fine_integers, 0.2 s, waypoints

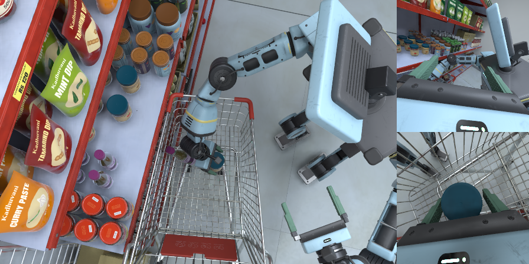R 517 -141 569, -33 37 -87, 75 66 -1, 89. L 460 141 1220, -23 -97 -7, -97 22 11, 110. Camera 737 68 2257, -13 -21 -97, -85 53 0
51658,-14091,56868,-11007,-24076,-2819,8893,45956,14064,121970,11434,-12919,9341,11000

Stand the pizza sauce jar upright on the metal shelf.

51386,-13860,55901,-10981,-24094,-2904,8694,45944,14090,121985,11431,-12917,9343,11000
